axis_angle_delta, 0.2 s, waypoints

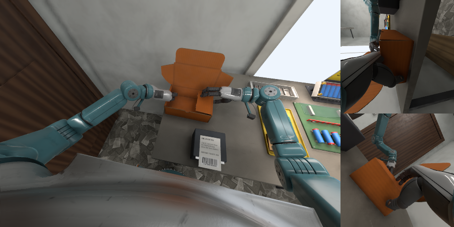R 526 -103 860, 19 64 -75, -11 77 63, 64, tips 15 10 124, 21 92 126, 4 86 125. L 535 95 827, 70 -17 -69, 11 99 -13, 4, tips 18 -40 123, 23 -58 124, 4 -59 125. Base. Camera 149 13 1303, 50 10 -86, 20 -98 0

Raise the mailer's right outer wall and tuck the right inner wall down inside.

right position: 0.1 0.5 -2.1; rotation: -0.97 -0.11 -0.20 11.6; gripper: 4.4; thumb: 0.1 0.7 0.0; index: 0.0 -0.6 0.0; middle: 0.0 -0.3 0.0
left position: 0.0 0.0 -0.9; rotation: 0.02 -0.95 -0.32 2.0; gripper: 0.0; thumb: 0.1 -2.8 -1.4; index: -0.2 1.7 -0.7; middle: 0.0 0.9 -0.4
base: 0.0 0.0 0.0
